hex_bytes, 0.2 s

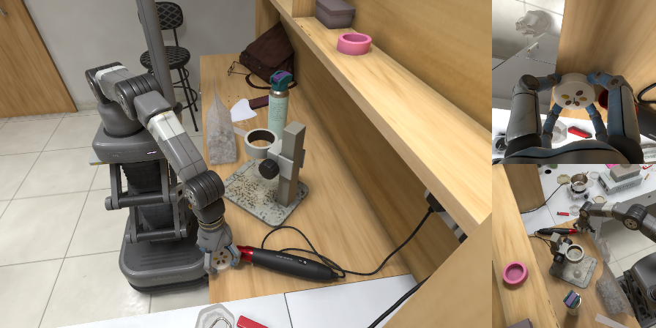R -80 657 352, 7 98 -16, 92 -13 -37, 54, tips 0 -33 123, 34 0 123, 0 34 123, -33 0 123. Camera 674, -1 68 73, 100 2 0

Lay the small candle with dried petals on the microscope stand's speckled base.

7F98087A8800800800B15800800800800800800800800800800800800
